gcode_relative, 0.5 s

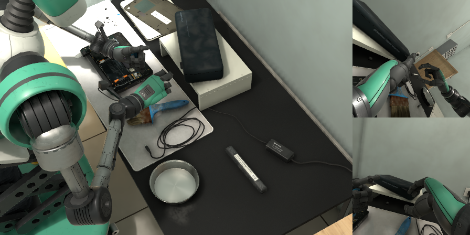R 533 52 146, 57 48 -67, 79 -7 61, 32, tips 15 23 125, 24 70 125, 6 70 125, -10 40 66, -21 39 59. L 497 151 130, -23 -97 3, -97 23 -2, 0, tips 67 -94 80, 23 -42 60, 6 -41 60, -12 -35 47, -29 -43 56. Camera 126 -988 1412, 24 56 -79, 88 -47 -6

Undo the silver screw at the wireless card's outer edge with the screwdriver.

T1 G91 G1 X-0.1 Y0.1 Z0.0 A0.0 B0.0 C0.0 S31.6
T2 G91 G1 X23.8 Y-1.5 Z-1.4 A0.1 B0.0 C21.2 S0.0
